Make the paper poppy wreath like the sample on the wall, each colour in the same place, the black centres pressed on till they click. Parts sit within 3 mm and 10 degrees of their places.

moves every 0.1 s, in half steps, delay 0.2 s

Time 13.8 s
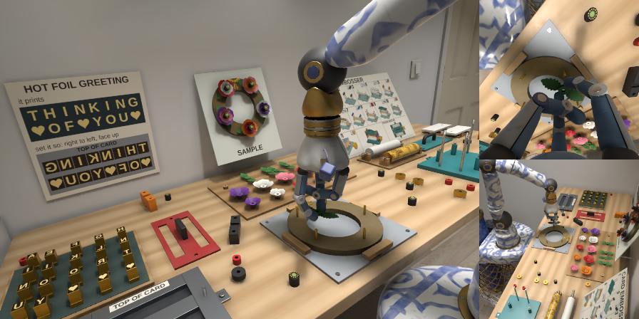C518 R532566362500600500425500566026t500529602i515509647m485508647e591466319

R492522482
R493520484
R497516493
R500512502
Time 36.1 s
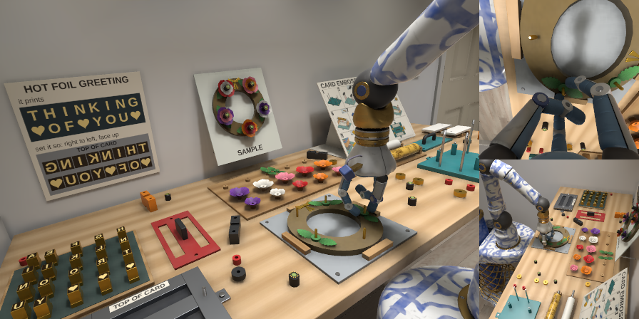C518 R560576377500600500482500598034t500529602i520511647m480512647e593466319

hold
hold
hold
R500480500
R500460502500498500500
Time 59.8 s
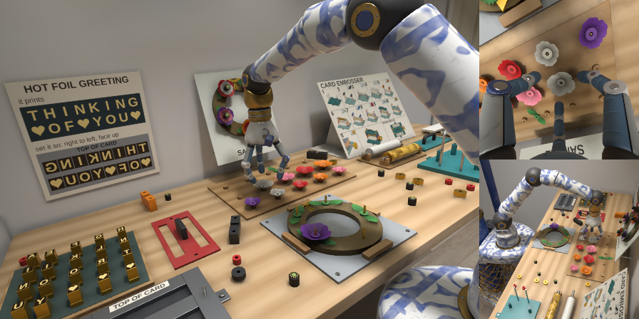C518 R509569423501600499408501540066t500459647i535520647m464521647e551487357

hold
hold
R500514500
R498530500498500500500
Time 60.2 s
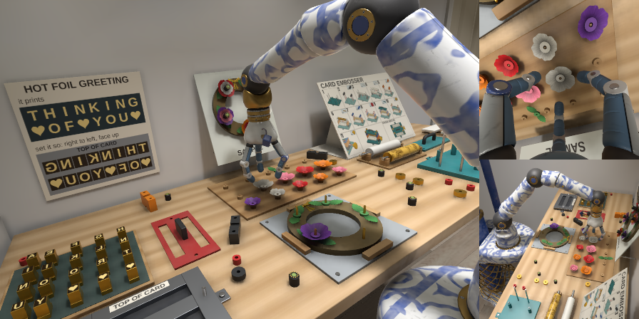C518 R509569424500600500408500540066t500459647i535520647m464521647e551487357

R498534502
R498528502
R500516500
hold
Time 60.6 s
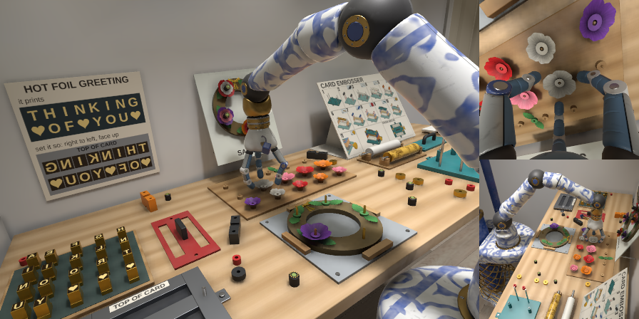C518 R509575424500600499408500540066t500459647i535520647m464521647e549489358

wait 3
Rt500503500i497499500m503498500
Rt500505500i495497500m505497500
Rt500505500
Rt500505500i495497500m505497500
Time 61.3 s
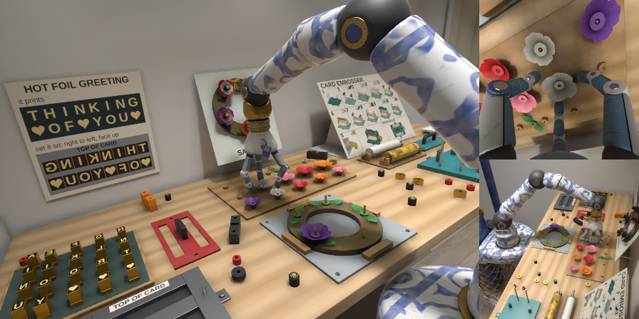C518 R509576424500600500408500540063t500461647i534520647m466520647e549489358

Rt500502500i498499499m502499499
Rt500502500i496498499m504498499
R500498500t500502499
R500484500i496498499
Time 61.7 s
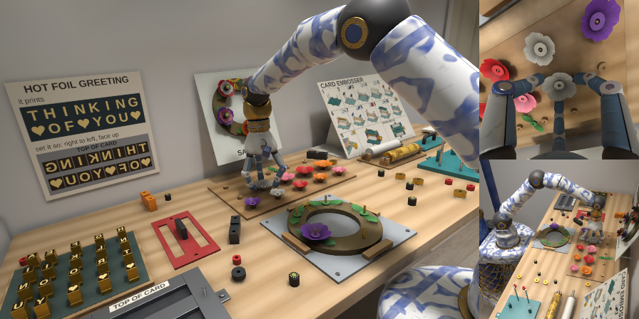C518 R509576424500600500408500540053t500465647i530517647m470517647e549489358

R503468497
R520462474500498500500t500502500
R538466449500496500500
R557476436500490500500
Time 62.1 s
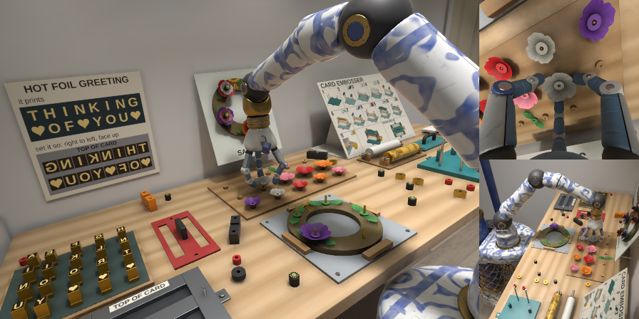C518 R509572423500600500408500540052t500466646i529516646m471517646e552486356

R571486435498486500500
R577490435498482500500
R579490435498480500500
R581492438498480498500
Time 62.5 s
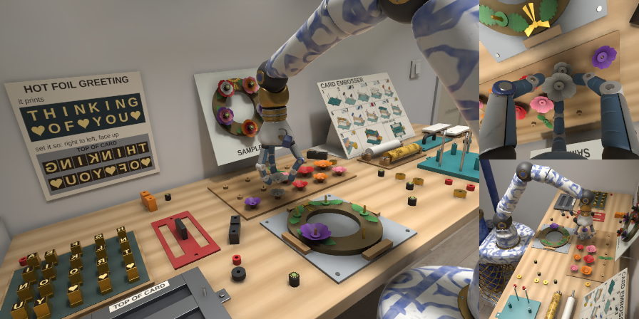C518 R522567410499600500405499533051t500466647i529516646m471517646e565475344

R580492439498482498500
R579492437498482498500
R578492439498482498500
R571492444498482498500
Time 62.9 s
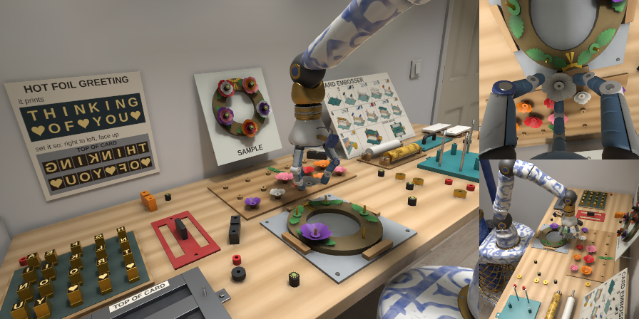C518 R539565397499600500402499519051t500466647i529516646m471517646e581468333

R561494452498486500500
R546496465498490500500
R532496476498492498500
R515498489
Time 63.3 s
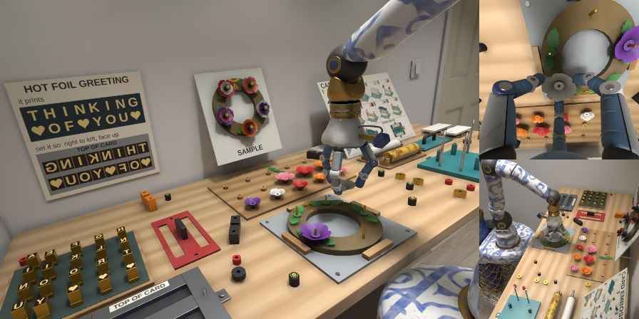C518 R555564385499600500400499507051t500466647i529516646m471517646e594466323

R505500497
Ri498498500m502498500
hold
hold
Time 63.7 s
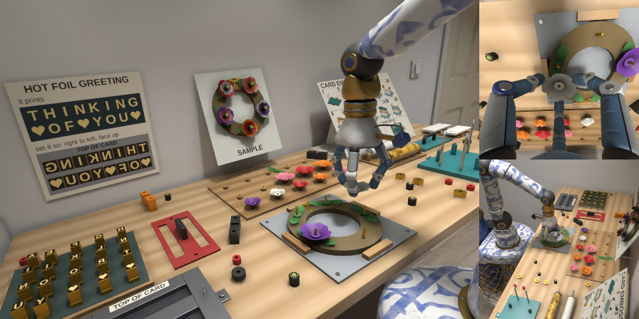C518 R557564384500600500400500505051t500466647i529516646m471517647e596466322

hold
hold
R507508487
R514516474
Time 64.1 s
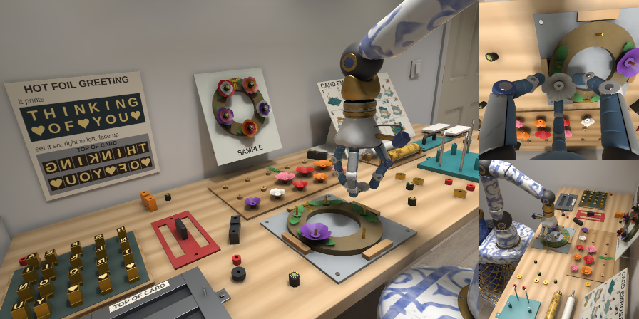C518 R557564383500600499400500505051t500466647i529516647m471516647e595466322

R514518472
R511518476500498500500
R506514489
R500510498
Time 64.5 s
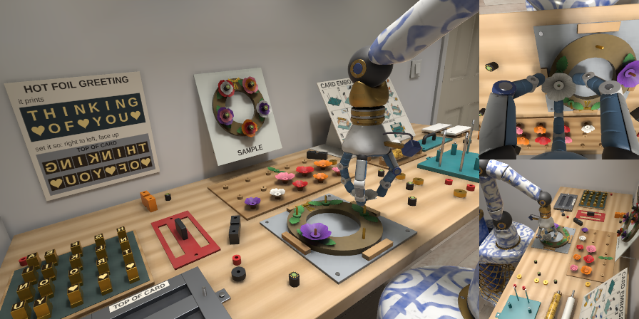C518 R560568378500600500400500504051t500466647i529516647m471516647e599466319

R497510505
R497510505
R500512502
R500516498
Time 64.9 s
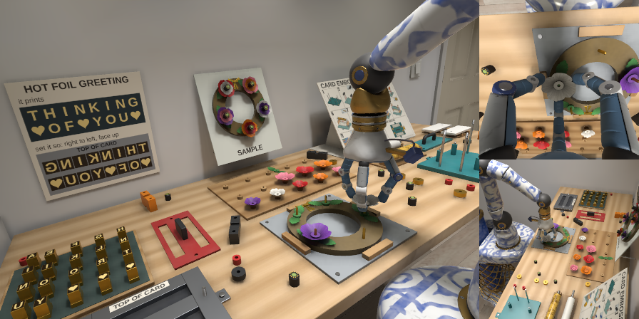C518 R559570379500600500400500504051t500466647i529516647m471516647e597466320

R500518498
R500518500
hold
hold
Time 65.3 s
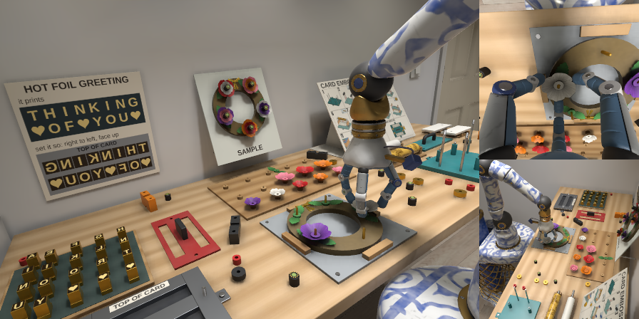C518 R559574379500600499400500504051t500466647i529516647m471516647e595466322

R502500500
hold
R500500500i498499499m502499499
Rt500501500i499500500m501500500
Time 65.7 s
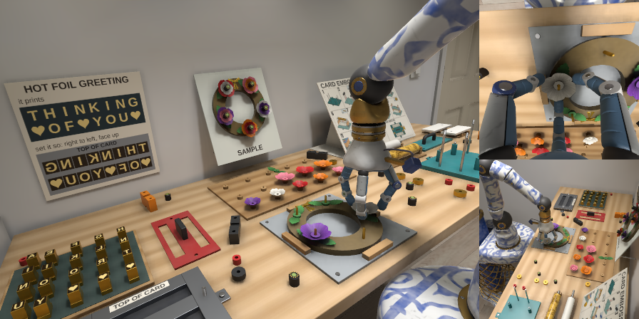C518 R560574379500600500400500504051t500466647i529516647m471516647e595466322

Rt500499500i501500500m499500500
Rt500498500i501501500m499501500
Rt500497500i502501500m498501500
Rt500497500i502501500m497502500
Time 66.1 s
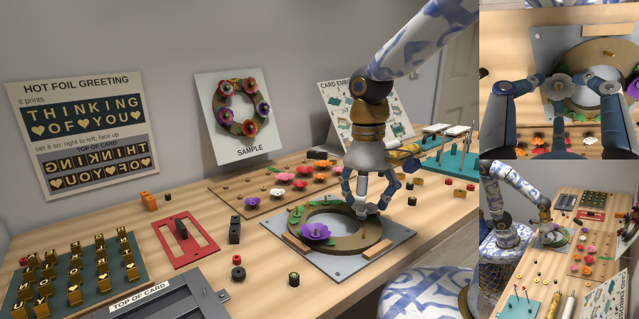C518 R559574379500600500400500504053t500465647i530516647m470516647e595466322

Rt500495500i506503500m495503500
Ri505503500m495503500
hold
Ri501502500
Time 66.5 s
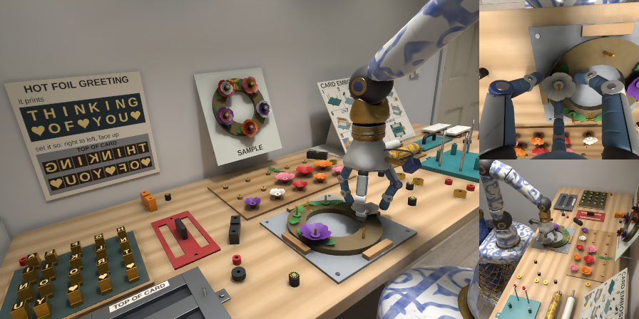C518 R559574379500600500400500504063t500460647i534519647m466519647e595466322

R500496500m500501500
R500482500
R497468505
R482464529500502500500
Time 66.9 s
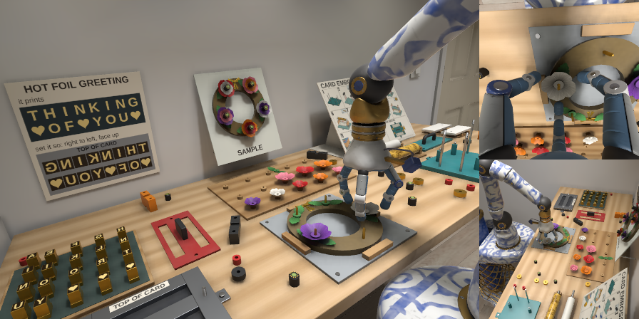C518 R559573379500600500400500504066t500459647i535520647m464520647e596466321

R465470558
R455486578500504500500
R451498584
R449504585502504500500
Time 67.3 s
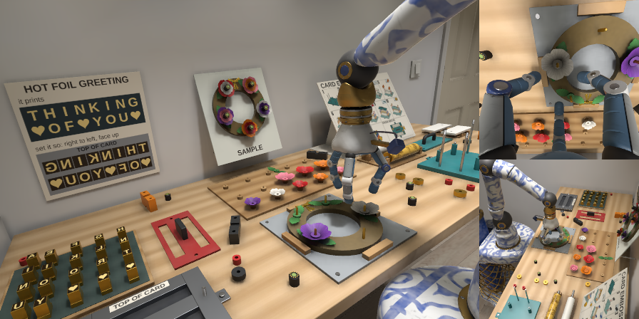C518 R553567389500600499400501506066t500459647i535520647m465520647e589467327

R449506587e423524561
R448506589502504502500
R448504589
R450504590502504500500
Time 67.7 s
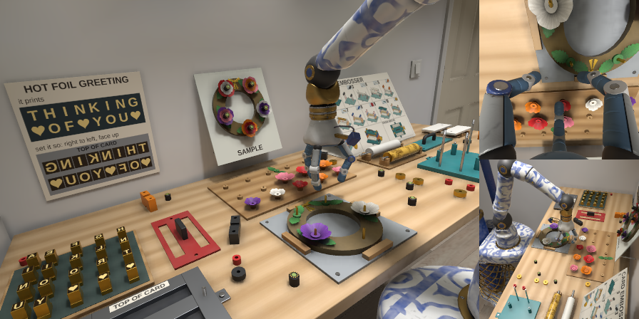C518 R540568410500600499400500509066t500459647i535521647m465520647e572472341

R451506588502504500500
R453506578
R461504567502502502500
R471502551
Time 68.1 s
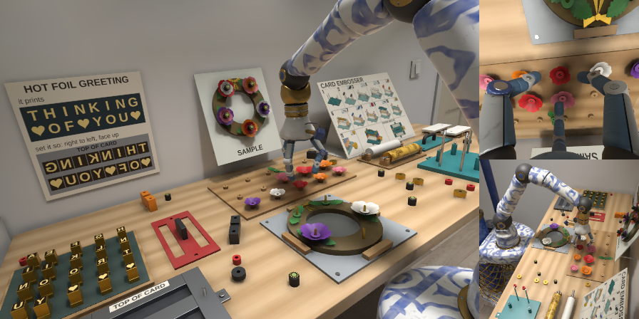C518 R531568426501600499401501510066t500459647i535521647m465520647e561481355

R478502534
R490500518
R497500505502502500500
hold
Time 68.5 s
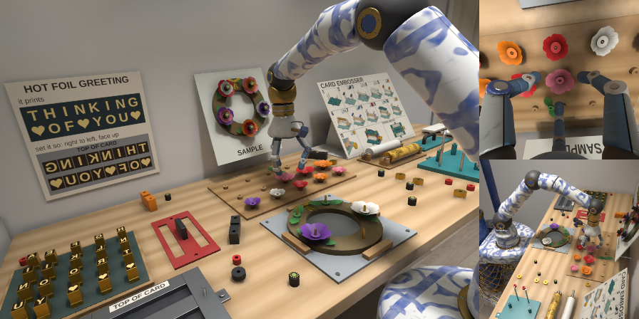C518 R526569434500600499401500511066t500459647i535521647m465520647e557487362

hold
R500516500
R500530502
R498534502502498500500
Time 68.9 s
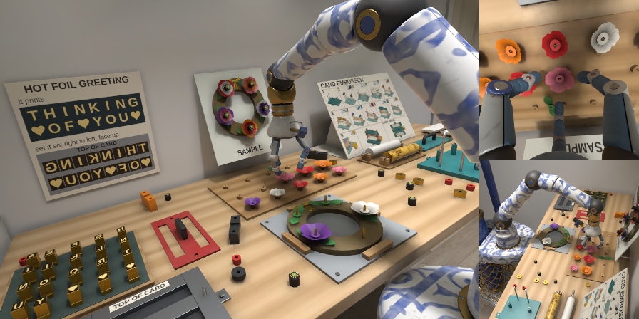C518 R526570434500600500401500512066t500459647i535521647m465520647e557487362

R498528500
R500514500
hold
R500500500
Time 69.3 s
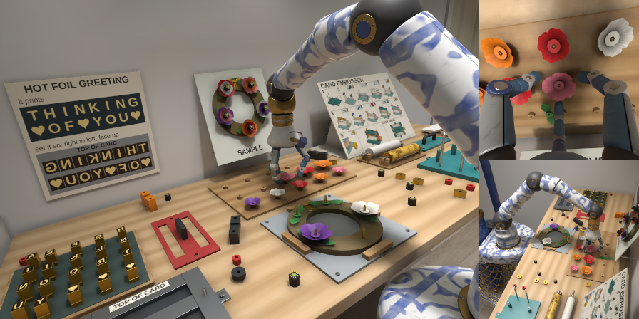C518 R526576434500600500401500511066t500459647i535521647m465520647e556488363

hold
Rt500503500i497498500m503498500
Rt500505500i495497500m505497500
Rt500505500
Rt500505500i495497500m505497500
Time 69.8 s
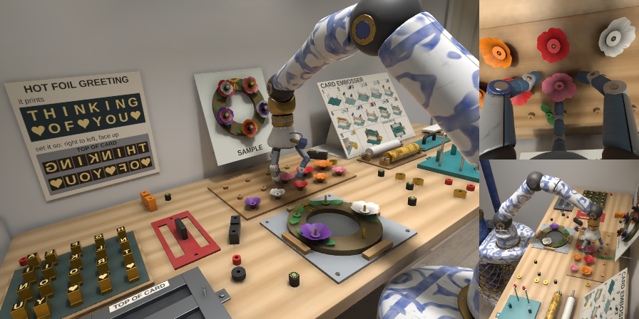C518 R525576434500600501401500511058t500463647i532519647m468519647e556488363

Rt500501500i499499500m501499500
Rt500503499i496498499m504498499
R500496500
R500484500i496498499
